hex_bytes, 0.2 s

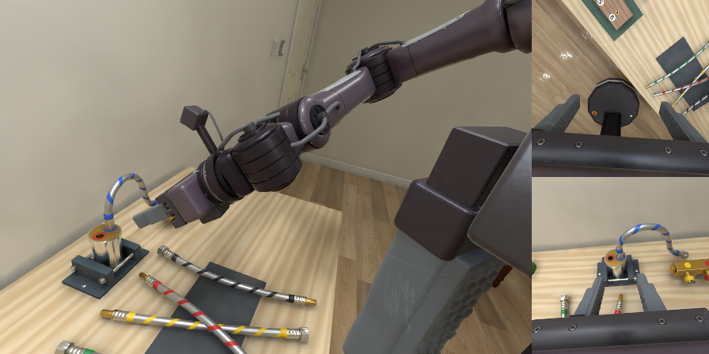R -129 261 350, -73 64 23, 30 0 95, 45. L 75 92 -10, 0 100 0, -46 0 89, 110. Camera 413, 7 45 89, 99 -16 0

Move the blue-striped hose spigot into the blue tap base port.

done
